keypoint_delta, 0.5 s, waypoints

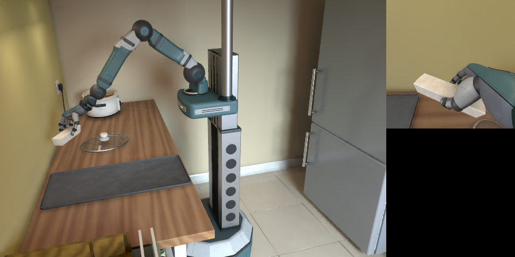R -608 553 1347, -13 86 -50, -98 -4 20, 20, tips 14 25 124, 15 77 125, 6 45 63. Base. Camera 711, -1 38 92, 100 4 0

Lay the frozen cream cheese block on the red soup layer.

R501480625462500508494500512t503524492i502477495m500500500 B500500500
